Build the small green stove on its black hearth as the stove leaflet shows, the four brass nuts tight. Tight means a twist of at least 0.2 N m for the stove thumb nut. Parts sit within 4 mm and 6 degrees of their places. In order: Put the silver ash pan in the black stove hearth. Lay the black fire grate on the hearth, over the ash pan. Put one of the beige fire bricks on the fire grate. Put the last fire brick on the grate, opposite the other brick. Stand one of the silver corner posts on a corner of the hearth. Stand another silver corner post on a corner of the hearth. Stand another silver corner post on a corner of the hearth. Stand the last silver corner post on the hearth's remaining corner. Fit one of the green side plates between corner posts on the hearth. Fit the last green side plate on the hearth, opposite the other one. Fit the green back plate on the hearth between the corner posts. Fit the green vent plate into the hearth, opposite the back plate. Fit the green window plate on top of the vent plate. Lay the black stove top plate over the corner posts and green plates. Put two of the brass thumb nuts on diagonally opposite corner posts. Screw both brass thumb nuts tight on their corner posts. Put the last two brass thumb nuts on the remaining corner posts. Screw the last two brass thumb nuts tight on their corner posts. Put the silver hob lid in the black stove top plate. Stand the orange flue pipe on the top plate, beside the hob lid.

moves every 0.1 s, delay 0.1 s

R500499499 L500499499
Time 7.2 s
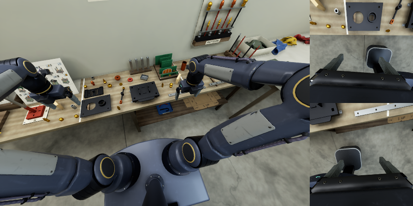C557 R544627343500600500598500519110e569532278 L382616322500600500598500520110e410534253

B504499501
B513496503
B526491505
B537487508
B548484510
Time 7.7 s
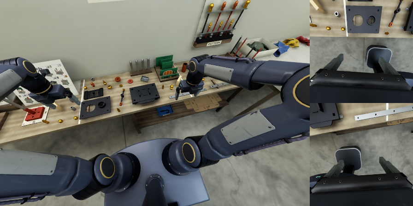C557 R544627343500600500598500519110e569532277 L382616323500600500598500520110e410534252

R501501501 B555482511
B558480512
B559480513
B555482512
B551483511
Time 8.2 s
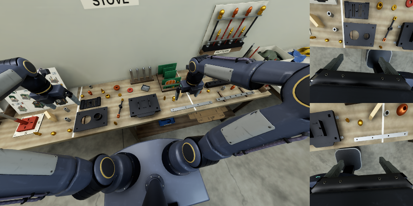C557 R544627343500600500598500519110e569532274 L382616322500600500598500520110e410534250

B543485509
B533489507
B520494504
hold
hold
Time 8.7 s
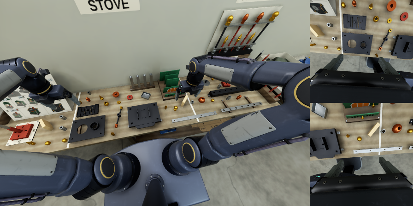C557 R544627342500600500598500519110e569532276 L382616321500600500598500520110e410534251

hold
hold
hold
L501500500
hold
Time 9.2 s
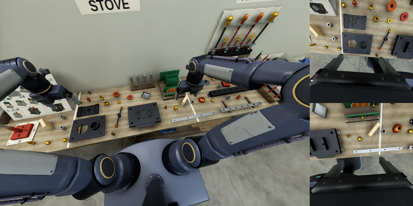C557 R544627343500600500598500519110e569532278 L382617322500600500598500520110e410534253

hold
hold
R501499500500501500460 L501500500500500500470
R503499503500503500460 L506502503500498500500
R505499506500507500460 L512505507500496500500
R510498513500515500500 L523511515500493500500
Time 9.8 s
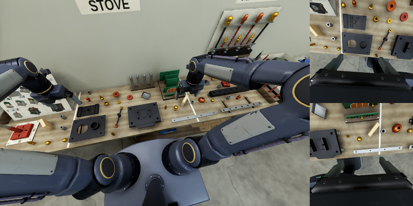C557 R545627344500600500599500516102e569533279 L384617323500600500598500522102e410534254

R515497521500522500460 L534516523500490500500
R519496527500527500464 L541519528500488500500
R521496529501530500500 L543521529501487500500
R519499526501528500500 L545522530501487500500
R516502522500524500500 L547522531500486500500
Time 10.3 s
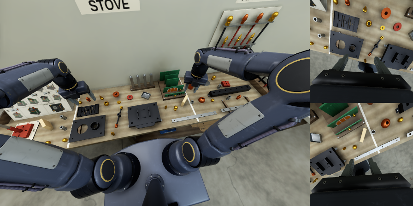C557 R554625357500600500595500470044e568534288 L404628337500600500591500541080e411537268

R512507515500517500500 L545521530500486500500
R507510509501511500500 L544522530501487500500
R503511504 L546522531501486500500
R501510501500501500500 L546522531501486499500
R500506499 L546522531501486499500
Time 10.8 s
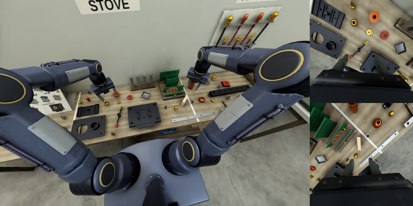C557 R558630363500600500586500448044e567536294 L426639353499600500579501561080e416541285

L544522531500486500500
L544522530500487500500
L544522530501487500500
L544523531501486500500
L542524529501487500500
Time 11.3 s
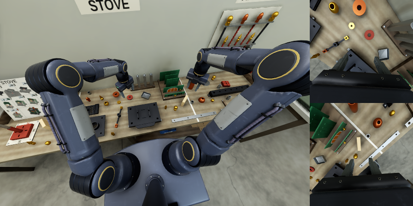C557 R558631363500600500586500449044e567536294 L451651370500600499560501580080e432552306

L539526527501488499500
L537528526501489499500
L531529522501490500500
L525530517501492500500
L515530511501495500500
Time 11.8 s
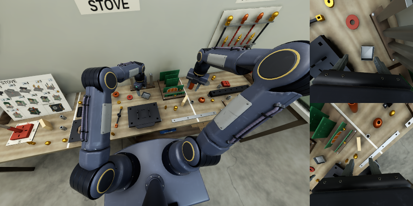C557 R558631363500600500586500449044e567536294 L473667385500600499541501591080e449570320

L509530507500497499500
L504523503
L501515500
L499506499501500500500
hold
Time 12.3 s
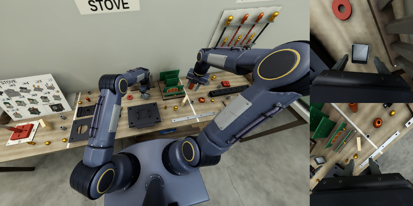C557 R558631363500600500586500449044e567536294 L478680388500600499536500593080e454582325

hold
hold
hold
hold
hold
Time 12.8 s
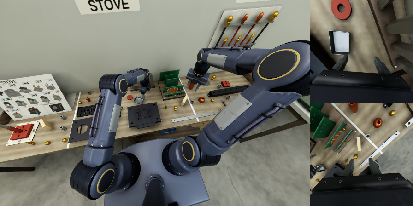C557 R558631363500600500586500449044e567536294 L478681388500600500536500593080e454582325

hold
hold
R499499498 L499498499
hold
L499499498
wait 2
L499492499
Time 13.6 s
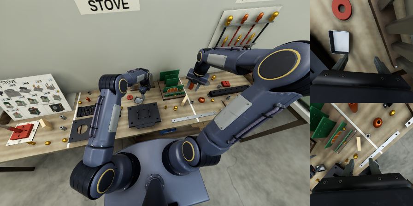C557 R558631363500600500586500449044e567536294 L477681388500600500536500593080e454581325

L498483498
L495472495500500499500
L490466491499500498500e483476490
L482473483499500496500
L475486477498500495500
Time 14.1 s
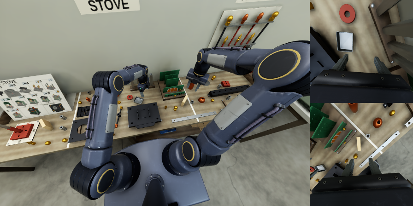C557 R558631363500600500586500449044e567536294 L475670386501600500536500593080e450574322

L475503476498501495500
L476515479498501495500
L483525485498500496500
L490529491
L496524495
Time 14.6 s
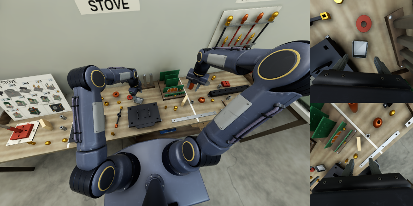C557 R558631363500600500586500449044e567536294 L464673376510599496537500593080e437567319

L498514498
L499506499
hold
L500499499500500499500
hold
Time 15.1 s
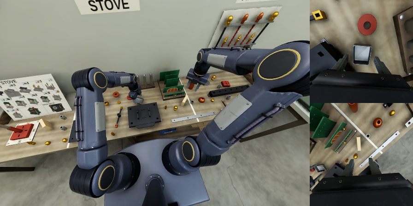C557 R558631363500600500586500449044e567536294 L463681375511599496537500593080e437571321

hold
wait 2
L499500499
L499501499
L500503499
L500504500
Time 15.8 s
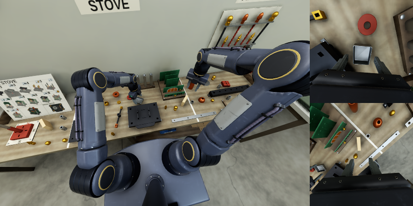C557 R558631363500600500586500449044e567536294 L462681375511599496537500593080e436571321

L500505500
L499505499
L499504499
L499504500
L500504500
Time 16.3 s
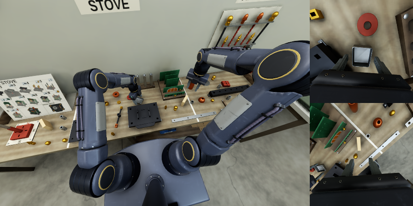C557 R558631363500600500586500449044e567536294 L462684375511599496537500593080e437573322

L500505499
L500504499
L499503499
hold
hold
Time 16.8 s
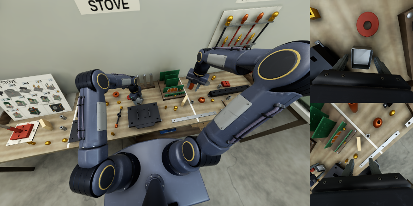C557 R558631363500600500586500449044e567536294 L463686375511599496537500593080e437575323

L500499499500499501473
hold
L500500499500500500500
hold
hold
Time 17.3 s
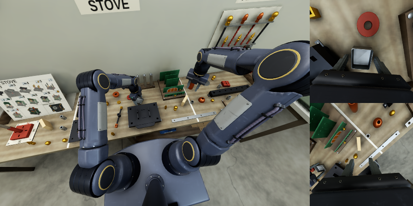C557 R558631363500600500586500449044e567536294 L463687375511599496536500593072e437575323

hold
hold
L500499499500500500494
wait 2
L499491500
L499481499
L500469497
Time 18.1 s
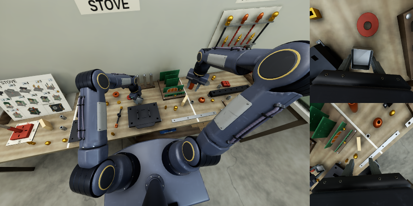C557 R558631363500600500586500449044e567536294 L462684375511599496536500593058e437574322

L501459496500499500500
L503454492500496500500
L505454487500494500500
L508457478500490500500
L512463468500485500500
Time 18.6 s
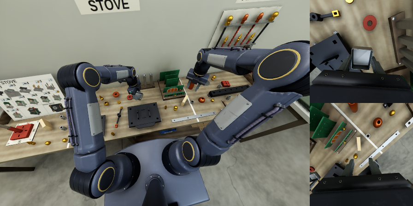C557 R558631363500600500586500449044e567536294 L465660369511599497527500596058e437556310

L517474458500480500500e504467468
L520484451500477500500e507470467
R499499499 L519494453500478500500
L515503460500481499500
L511513471499486499500
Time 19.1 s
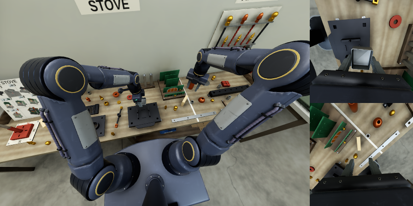C557 R558631363500600500586500449044e567536294 L474653349511599502492499600058e441543296

L506519482499492500500
L503518492500496500500
L501513497
L499506499
hold
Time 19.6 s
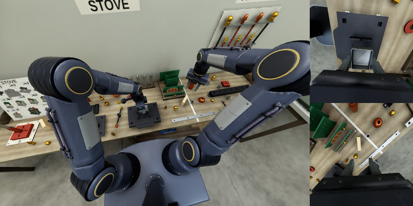C557 R558631363500600500586500449044e567536294 L476661342511599502480500598058e445543296

hold
L500499499
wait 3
L499503496
L499508493
L499515495500500499500
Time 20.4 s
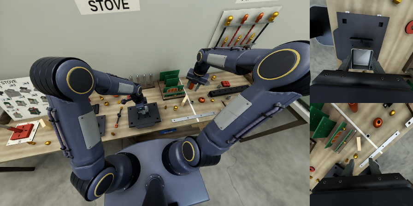C557 R558631363500600500586500449044e567536294 L476663341512599502481500598058e446543296

L499521498
L499521499
L499518499
L499514499
L500509499
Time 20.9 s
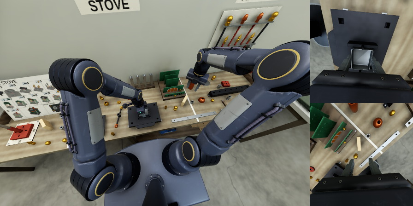C557 R558631363500600500586500449044e567536294 L476673340512599502481500598058e447548303

L500504499
hold
hold
L499500499500500500516
hold
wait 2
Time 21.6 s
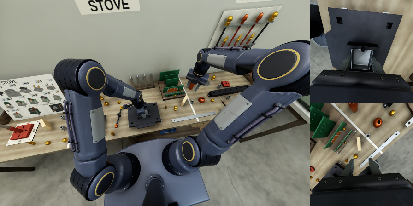C557 R558631363500600500586500449044e567536294 L476675340512599502481500598060e448550304

hold
L500499499
hold
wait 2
L499491499
L497482499
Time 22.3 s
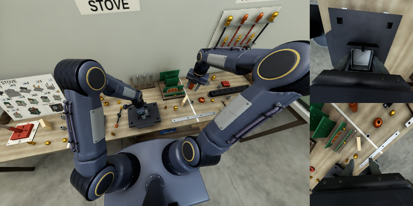C557 R558631363500600500586500449044e567536294 L476674340512599502480500598074e448549303

L488473500500501500500
L475470502500501501466
L460474504
L450483504500501502500
L441491505e466498491
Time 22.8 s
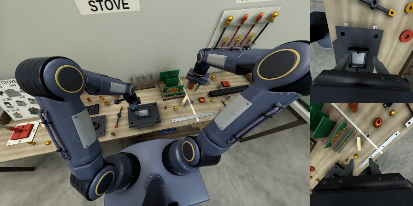C557 R558631363500600500586500449044e567536294 L463662342511599502482500598073e440543296

L438497505499501502500e466502495
L436501506499501502500e469505498
L438503506500502502500e473507499
L437504506500501503500e474508500
L438504505500501503500
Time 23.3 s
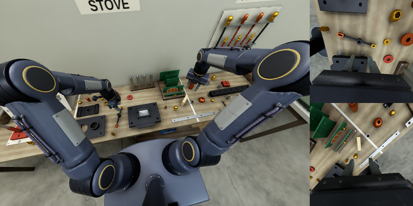C557 R558631363500600500586500449044e567536294 L430661345508600501484500599040e423543293

L439504505500501502500
L437505505500501502500
L438505506500501502500
L439505506500501502500
L439505505500502503500
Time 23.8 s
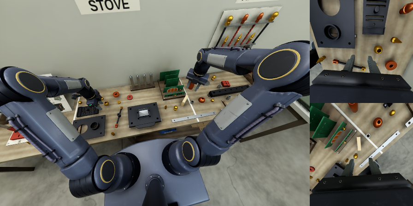C557 R558631363500600500586500449044e567536294 L396664349504600500486500599040e409550294

L440505505
L442508505500501502500
L449513505500501502500
L461520504
L475525502500500502500
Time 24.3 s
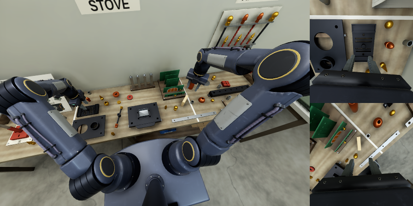C557 R558631363500600500586500449044e567536294 L365670352501600500488500599040e397562297

L489521500
L497514499
L500506500
hold
hold
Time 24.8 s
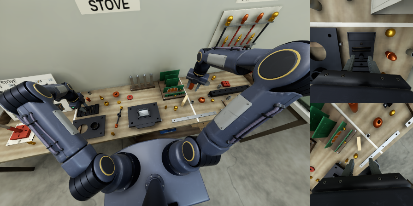C557 R558631363500600500586500449044e567536294 L360678352500600500488500599040e393570301

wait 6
L501499499
hold
hold
hold
L501500500
L501502500
L501503499
L501503499
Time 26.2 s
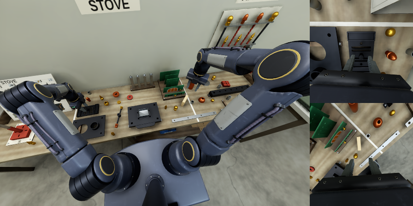C557 R558631363500600500586500449044e567536294 L361679353500600500488500599040e393570301

L502504499
L502505499
L501504499
L501504500
L501505500
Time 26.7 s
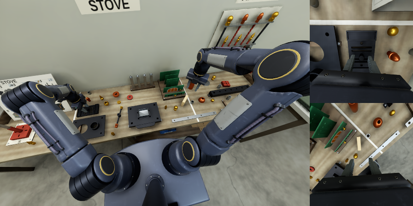C557 R558631363500600500586500449044e567536294 L361681352500600500488500599040e393571302

L501505499
L500505499
L500504499
L500504499
L501503499
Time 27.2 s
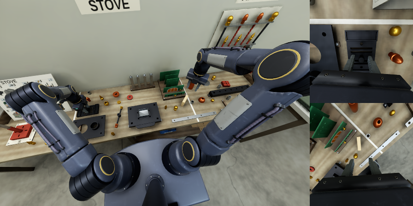C557 R558631363500600500586500449044e567536294 L361684352500600500488500599040e393573303

L501502500
hold
hold
L500499499501500499460
hold
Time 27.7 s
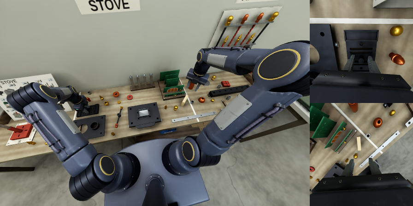C557 R558631363500600500586500449044e567536294 L362685353500600500488500599040e393574303

L500499499500500500500
hold
hold
hold
hold
